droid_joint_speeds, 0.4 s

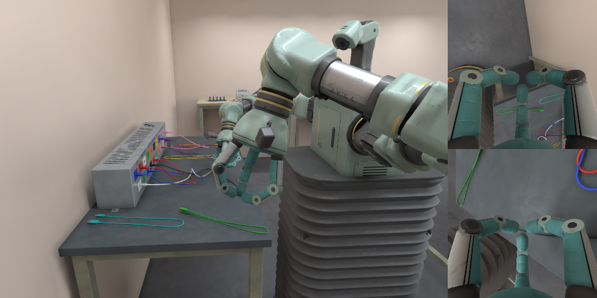R joints 95 70 -100 124 -93 62 -46, 415 -213 87, 13 55 -83, -18 -81 -56, 12, tips 0 -14 133, 12 7 132, -12 7 133. L joints 131 73 -101 120 -129 124 21, 420 409 269, 35 13 -93, 87 32 38, 12, tips 0 14 132, 12 -7 132, -12 -7 133. Torso joints 279. Base. Camera 459 829 487, -4 -95 -30, -100 4 -2

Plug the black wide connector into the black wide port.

[-0.10, -0.14, -0.05, 0.14, 0.04, 0.12, -0.53, 0.91, 0.000, 0.000, 0.000, 0.000, 0.000, 0.000, 0.000, 0.000, 0.000, 0.00, 0.00, 0.00, 0.00, 0.00, 0.00, 0.00, 0.91, 0.000, 0.000, 0.000, 0.000, 0.000, 0.000, 0.000, 0.000, 0.000, 0.000, 0.000, 0.000, 0.000]
